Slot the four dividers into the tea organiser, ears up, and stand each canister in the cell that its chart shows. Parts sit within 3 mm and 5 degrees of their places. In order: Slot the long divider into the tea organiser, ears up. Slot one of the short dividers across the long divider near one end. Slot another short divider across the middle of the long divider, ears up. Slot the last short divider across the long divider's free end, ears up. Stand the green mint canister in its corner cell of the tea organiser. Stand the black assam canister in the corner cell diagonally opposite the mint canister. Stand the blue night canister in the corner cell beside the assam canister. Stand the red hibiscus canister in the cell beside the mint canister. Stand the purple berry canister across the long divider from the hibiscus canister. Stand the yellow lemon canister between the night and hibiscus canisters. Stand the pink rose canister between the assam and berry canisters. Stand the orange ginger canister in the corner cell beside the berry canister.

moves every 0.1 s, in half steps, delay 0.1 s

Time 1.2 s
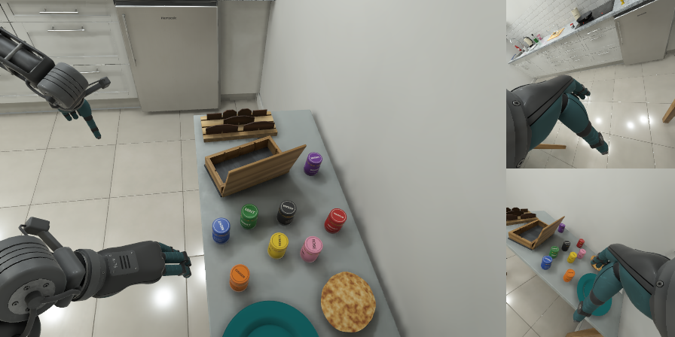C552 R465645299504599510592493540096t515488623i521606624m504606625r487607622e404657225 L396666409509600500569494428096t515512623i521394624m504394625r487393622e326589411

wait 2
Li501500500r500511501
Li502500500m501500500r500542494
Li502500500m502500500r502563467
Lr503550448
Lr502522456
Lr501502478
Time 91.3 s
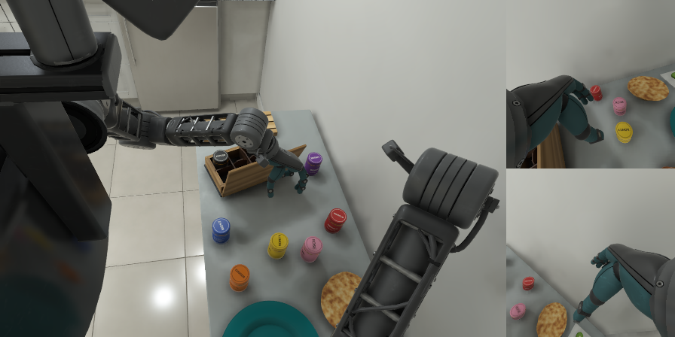C552 R583617318504599510592493539096t515488623i521606624m504606625r487607622e522629245 L534678362502595469402495479066t515494624i523413626m506413625r490460566e432668406

L427552441484556494500
L406558477487550495500
L396560508489542498500
L396560526492534498500
L400560535494522499500
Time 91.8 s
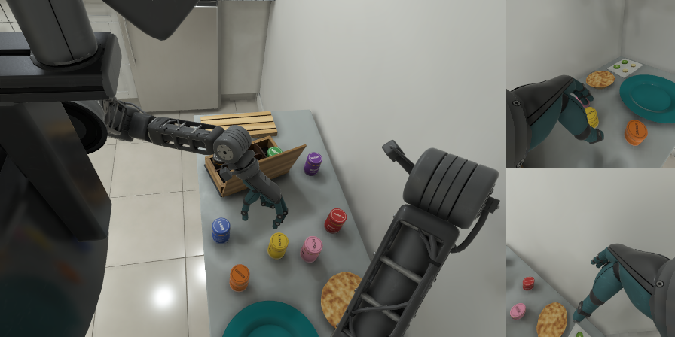C552 R583617318504599510592493539096t515488623i521606624m504606625r487607622e522629245 L514691353490592461403499522066t515494624i523413626m506413625r490460566e410660414

L405564539496512498500
L419568537497506499500
L437566532
L463550521
L482532510501500502500
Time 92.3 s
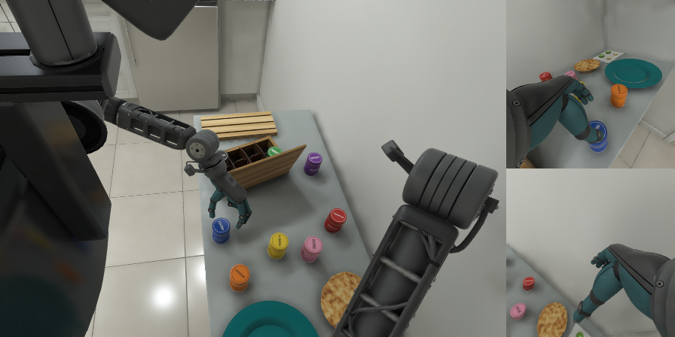C552 R583617318504599510592493539096t515488623i521606624m504606625r487607622e522629245 L494707361488591459405501530066t515494624i523413626m506413625r490460566e392648417

L496514501
L500506500
hold
hold
hold
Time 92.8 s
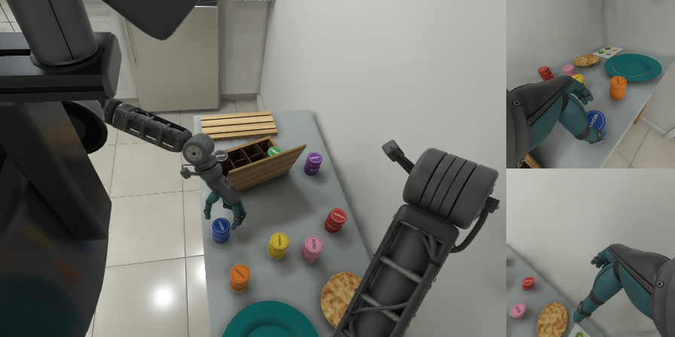C552 R583617318504599510592493539096t515488623i521606624m504606625r487607622e522629245 L493710362488591460405500530066t515494624i523413626m506413625r490460566e392649417

L500510500
L499520498
L499530498
L499534498t500494500i500504500m500505500
L500532500
L500526500t500494500i500504500m500505500
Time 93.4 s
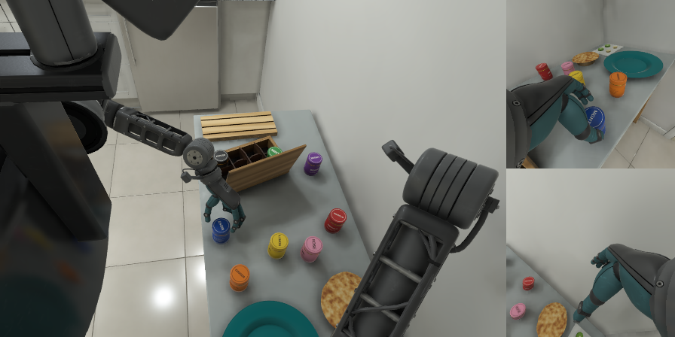C552 R583617318504599510592493539096t515488623i521606624m504606625r487607622e522629245 L493716362487591460405500530061t515491624i523415626m506415625r490460566e393651415

L500516500t500495500i500504500m500505500
Lt500496500i500505500m500505500
Lt500496500i500505500m500505500
L500500500t500501500i500505500m500500499
Li500505500m500499500
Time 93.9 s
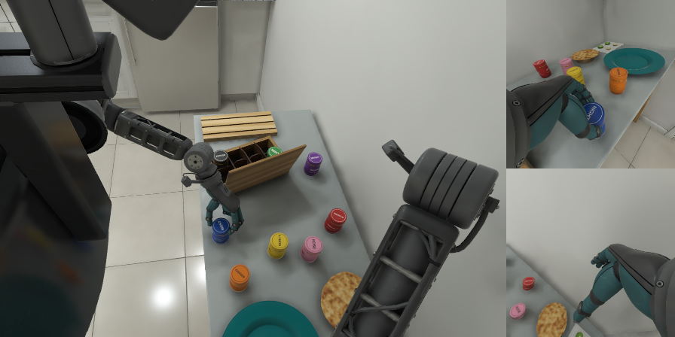C552 R583617318504599510592493539096t515488623i521606624m504606625r487607622e522629245 L493719362488591460405500530050t515487624i523422626m506421625r490460566e393652415

Lt500497500i500501500m500502500
Lt500490499i500502499m500505499r500500498
Lt501484498i500505499m500507498r500500497
Lt501484498i499507499m500507498r500500497
Li499508499m500508499r500500497
Lr500500497
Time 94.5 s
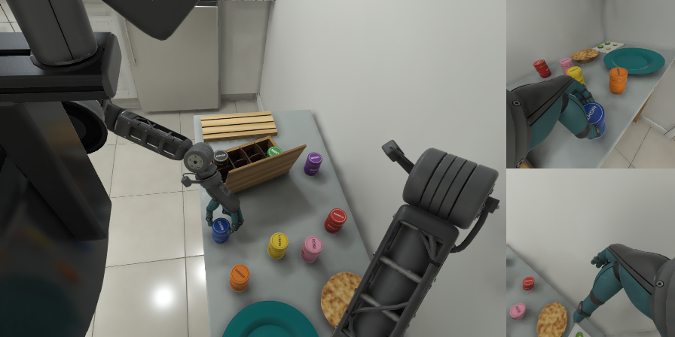C552 R583617318504599510592493539096t515488623i521606624m504606625r487607622e522629245 L493719362488591460405500530048t515485624i524423625m506422625r490460563e393652415

L497492502r500500497
L492478506r500500497
L469468519
L440466536r500499497
L415468556e432406521
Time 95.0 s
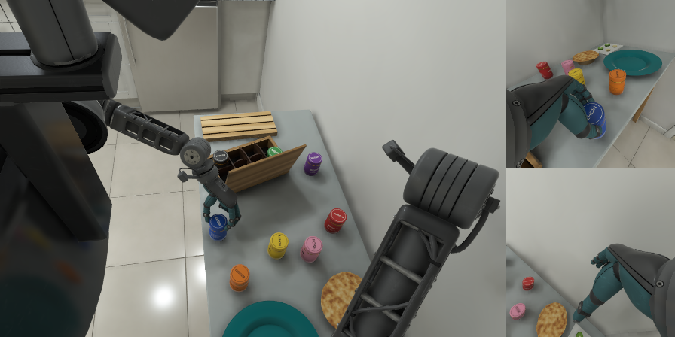C552 R583617318504599510592493539096t515488623i521606624m504606625r487607622e522629245 L487714365488591460405500530048t515485624i524423625m506422625r490459558e388644418

L411470569e417418492
L424466577r500499499e410456450
L444460585e421496424
L473450591498498501500e449528423
L509444594498494501500e489554442
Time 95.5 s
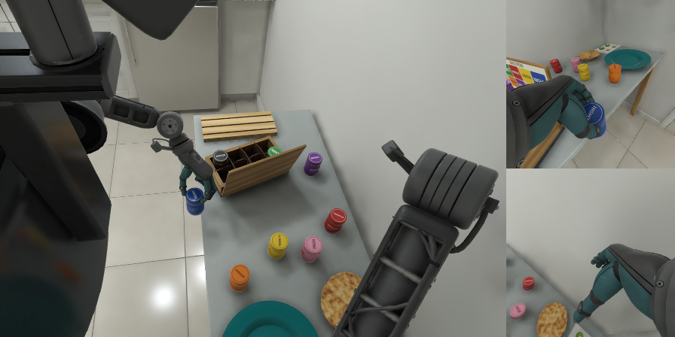C552 R583617318504599510592493539096t515488623i521606624m504606625r487607622e522629245 L471704385488591460404501529048t515485624i524423625m506422625r490458556e369635407

L541442588500490500500e524574461
L560442580501486502500e548570491
L571450578501482502500
L577458576501478502500
L575480570500476500500
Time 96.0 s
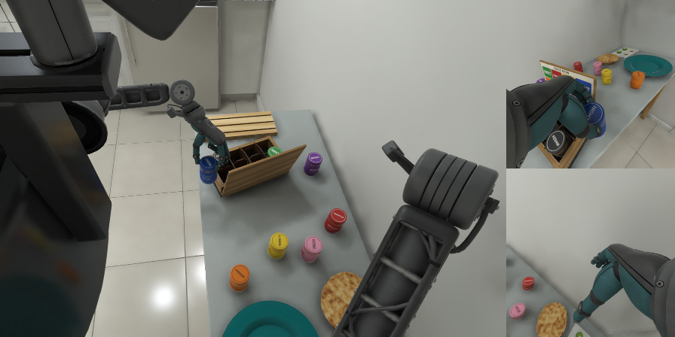C552 R583617318504599510592493539096t515488623i521606624m504606625r487607622e522629245 L483692403492591459402500519048t515485624i524423625m506422625r490458556e376647404

L569510557500478500500
L550530541500482500500
L528530522
L510522508
L503510501502498499500
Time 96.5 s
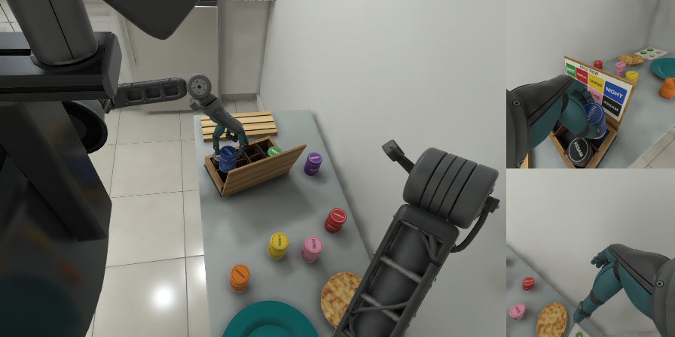C552 R583617318504599510592493539096t515488623i521606624m504606625r487607622e522629245 L496695414498590458400500505048t515485624i524423625m506422625r490458556e387650412

L500502500
hold
hold
hold
L498512497502500499500
L498524494503500498500
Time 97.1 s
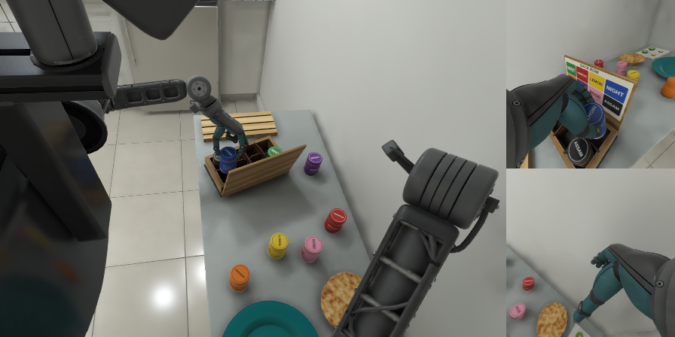C552 R583617318504599510592493539096t515488623i521606624m504606625r487607622e522629245 L496696414499591458400500504048t515485624i524423625m506422625r490458556e386651411

L498540494503500498500
L499546498
L500554500
L500558500
L499556498
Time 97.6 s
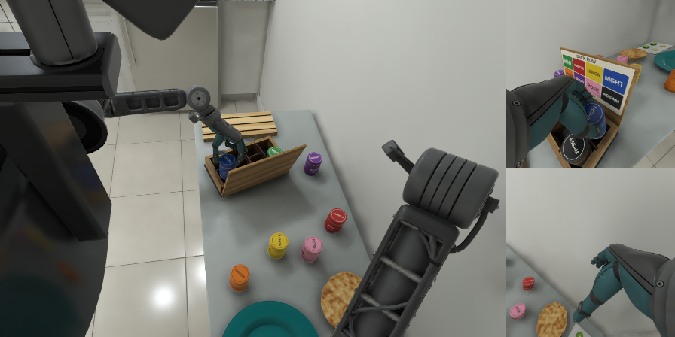C552 R583617318504599510592493539096t515488623i521606624m504606625r487607622e522629245 L496707414500591460400501504048t515485624i524423625m506422625r490458556e387654408

L500548500
L500534500
L500524500
hold
hold
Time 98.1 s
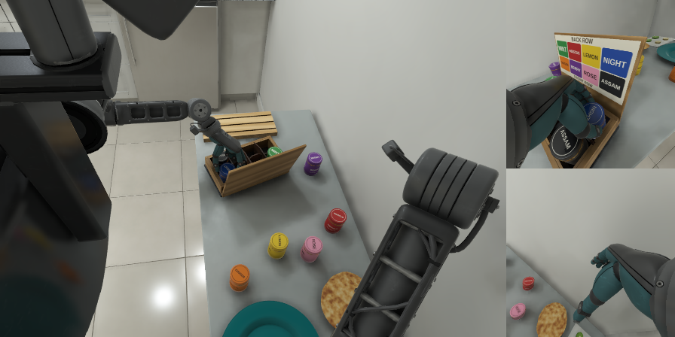C552 R583617318504599510592493539096t515488623i521606624m504606625r487607622e522629245 L496716414500592460400502504048t516485624i524423625m506422625r490458556e389656406

hold
hold
hold
L500500500
hold
hold
Lt499485498r500499499
L500500500
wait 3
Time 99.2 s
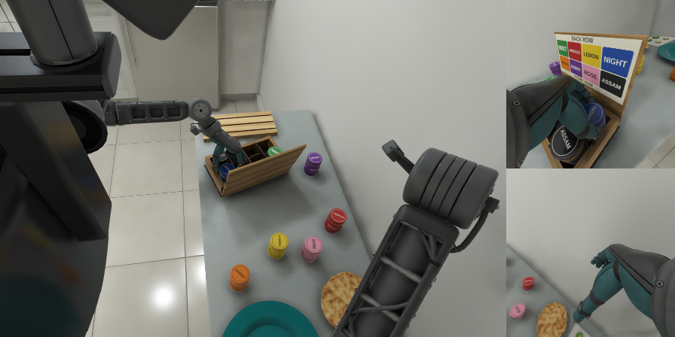C552 R583617318504599510592493539096t515488623i521606624m504606625r487607622e522629245 L496716414500592460400501504048t516485624i524423625m506422625r490457555e389656407

L500502500500498500500t499489499i500505500m500505499
L497504499t500497500i500501500m500502500
L497504499500498500500t500501500i500499500m500499500
Lt500503500i500497500m500497500
Lt500504500i500496500m500496500
L499500498
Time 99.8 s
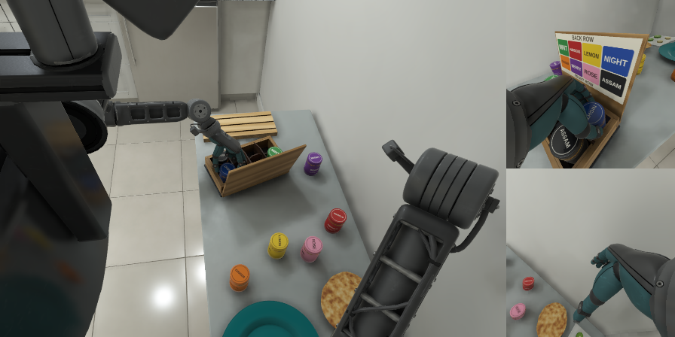C552 R583617318504599510592493539096t515488623i521606624m504606625r487607622e522629245 L496716414500592460400501503054t516488624i524420626m506419626r490457555e388656406

L500486500t500501500i500497500r500501503
L501466502500498500500t499504500i500494500m500495500r500501505
L508440504500492500500r500501506
L515420504500484500500r500501505
L529404507500478500500r500501505
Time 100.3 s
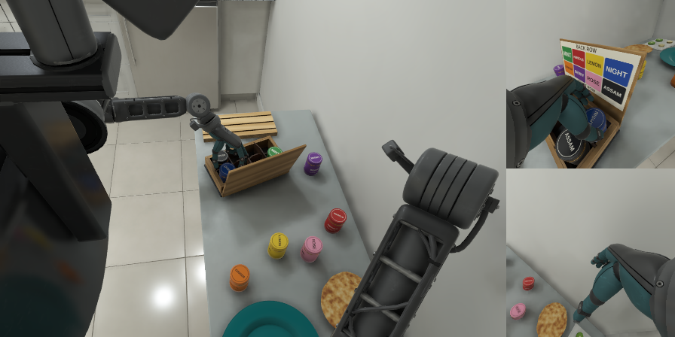C552 R583617318504599510592493539096t515488623i521606624m504606625r487607622e522629245 L497706414502592460400501497065t515493624i524413626m507413626r490458562e386654407

L539398507500476500500r500501504
L554400504499476498500r500501503
L564406497499474498500
L575416489500470500500
L583428479500468500500
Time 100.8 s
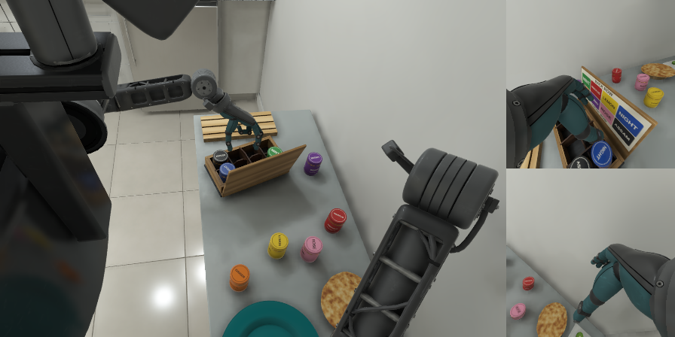C552 R583617318504599510592493539096t515488623i521606624m504606625r487607622e522629245 L510682414511591461403501476065t515493624i524413626m507413625r490460566e393653413

L592444468499468498500
L598458459499468498500
L601476452499468498500
L601490450499466498500
L598510445499466498500
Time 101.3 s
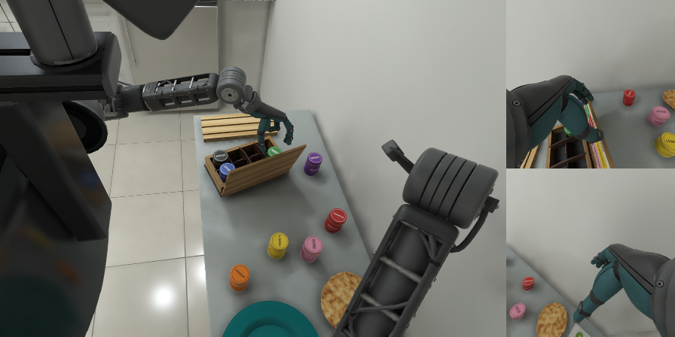C552 R583617318504599510592493539096t515488623i521606624m504606625r487607622e522629245 L535673404521591465413501450065t515493624i524413626m507413625r490460566e415657419

L597522443499468498500
L594534442500470500500
L589542443500470500500
L585552444500470500500
L582560446499472498500
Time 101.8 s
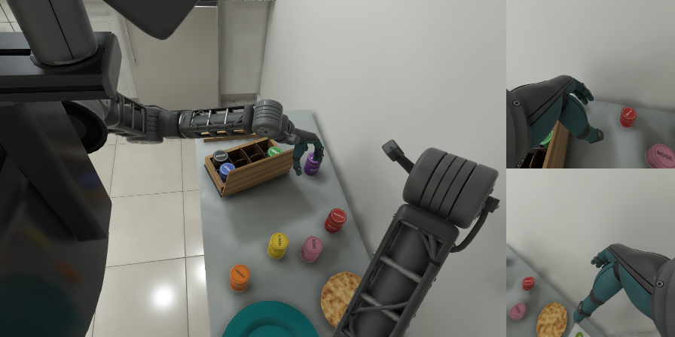C552 R583617318504599510592493539096t515488623i521606624m504606625r487607622e522629245 L556680392529591470428501431065t515493624i524413626m507413625r490460566e436665409

L578566448500474500500
L578568451500474500500
L575572453500474500500
L573576457501474497500
L560576464502476499500e557494441
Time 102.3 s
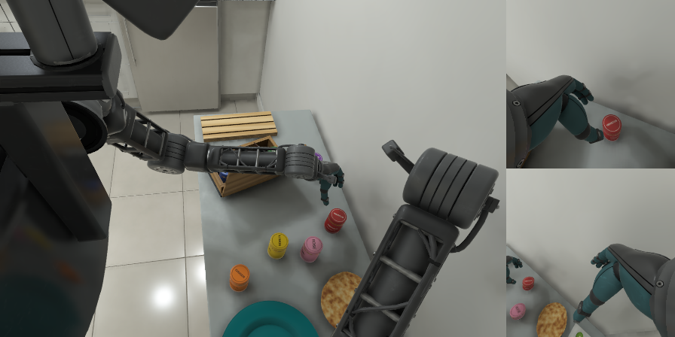C552 R583617318504599510592493539096t515488623i521606624m504606625r487607622e522629245 L576696380535591477445500416065t515493624i524413626m507413625r490460566e455671390

L548568471500478500500e552486466
L530550487500484500500e535484491
L512530496500490500500e518490502
L500514500e505494504
hold
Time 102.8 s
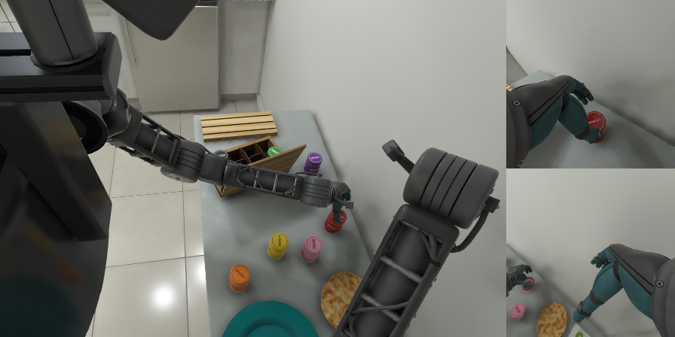C552 R583617318504599510592493539096t515488623i521606624m504606625r487607622e522629245 L585709376538591482458500409065t515493624i524413626m507413625r490460566e466668382

hold
hold
L500500500
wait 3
L502510499
L501522497
L501532497
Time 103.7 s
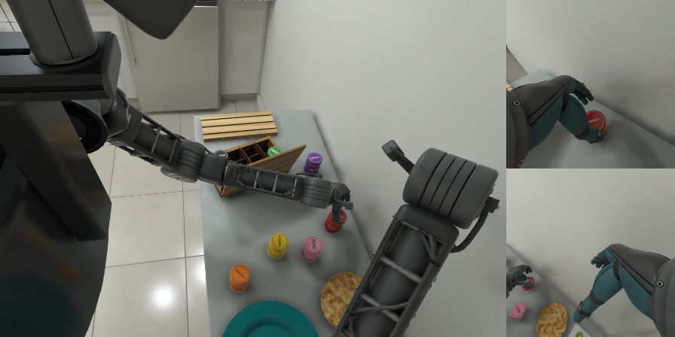C552 R583617318504599510592493539096t515488623i521606624m504606625r487607622e522629245 L585711375538591482458500409065t515493624i524413626m507413625r490460566e466668381

L499534498t500495500i500505500m500505500
L500532500e501500502
L500526500t500495500i500505500m500505500e503498508
L501516502t500496500i500505500m500505500e503496508
Lt500496500i500505500m500505500
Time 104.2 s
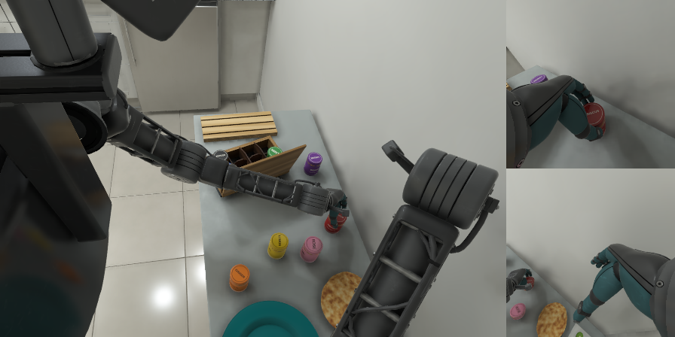C552 R583617318504599510592493539096t515488623i521606624m504606625r487607622e522629245 L585718375538591482458500409054t515488624i524419626m506419626r490460566e467668382

Lt500496500i500505500m500505500
Lt500501500i500505500m500501500
Lt500499500i500501500m500501500
Lt500493500i499502500m500503499r500500499
Lt501486498i499504499m500506498r500500497
Lt501484498i499507499m500508498
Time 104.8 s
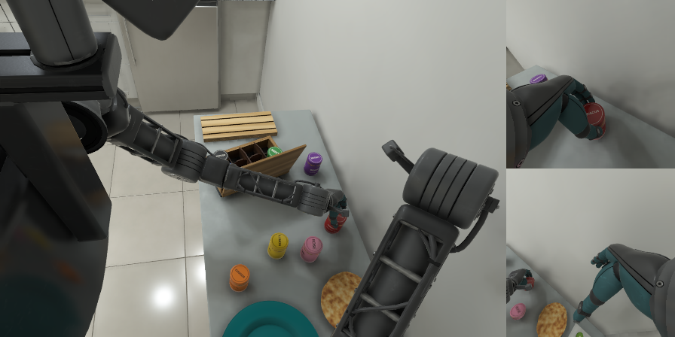C552 R583617318504599510592493539096t515488623i521606624m504606625r487607622e522629245 L585718375538591482458500409049t515487625i524423626m506422625r490460565e467668382

Lr500500497
Lt500485498i499508499m500509498r500500497
hold
L499492503r500500497
L500476507
L500454524t501485498r500499497
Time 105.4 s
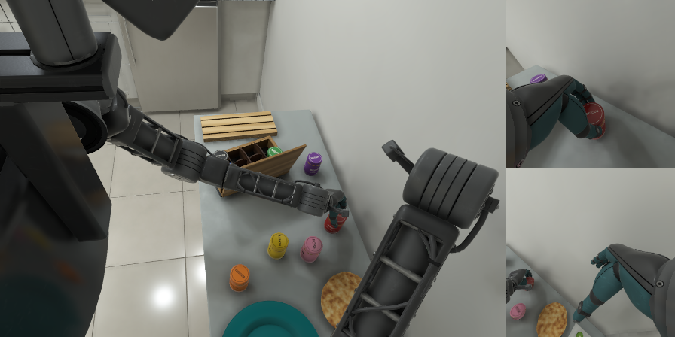C552 R583617318504599510592493539096t515488623i521606624m504606625r487607622e522629245 L585718375538591482458500409047t515486624i524424625m507422625r490460560e466668382

L499436552499498498500
L495428577500496500500
L490428592500496500500r500499498
L487432594e487482558
L485438598500498500500e483480560
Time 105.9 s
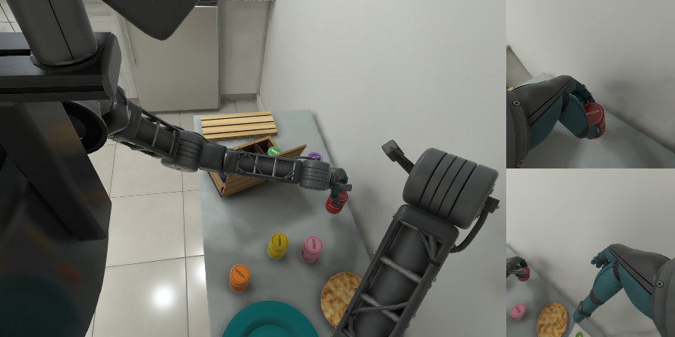C552 R583617318504599510592493539096t515488623i521606624m504606625r487607622e522629245 L584702391539591483460500409047t515486624i524424625m507423625r490458556e463665393

L482442600500496500500e481480557
L477448601e479480554
L472452600500496500500e473480553
L466456602
L457458600500496500500
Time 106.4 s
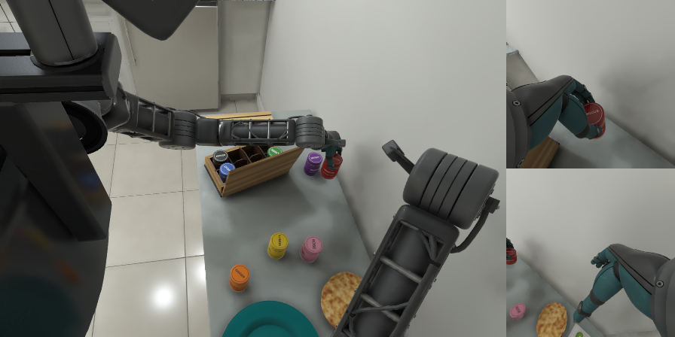C552 R583617318504599510592493539096t515488623i521606624m504606625r487607622e522629245 L578688416539590484462500407047t515486624i524424625m507423625r490458556e458660406

L448460597
L435464586500496500500
L422466573500496500500
L405474553500494500500e411484544
L392486531500494500500e395486538
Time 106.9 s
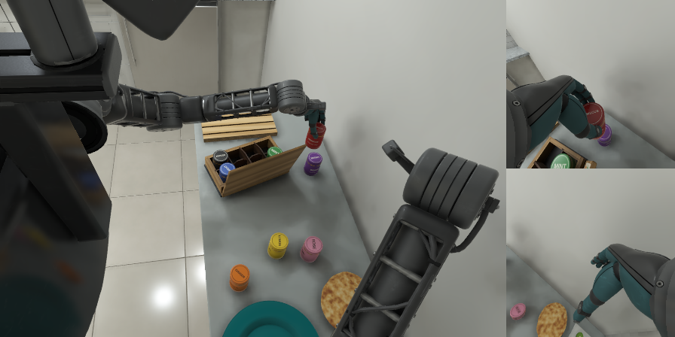C552 R583617318504599510592493539096t515488623i521606624m504606625r487607622e522629245 L562679437540590485465500406047t515486624i524424625m507423625r490458556e442656418

L388502507501494502500
L389518487501496502500
L396532472500496500500
L402548463500496500500
L417556460e411508474
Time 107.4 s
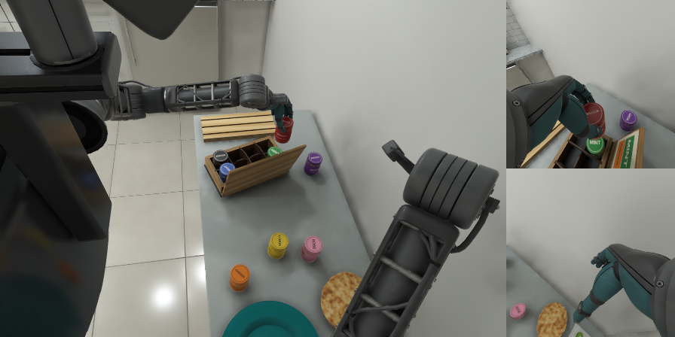C552 R583617318504599510592493539096t515488623i521606624m504606625r487607622e522629245 L535682436541590487469500405047t515486624i524424625m507423625r490458556e415657419

L432560462e427506472
L453550474e450506476
L474536484e471506483
L491520494e490504492
Le498500497
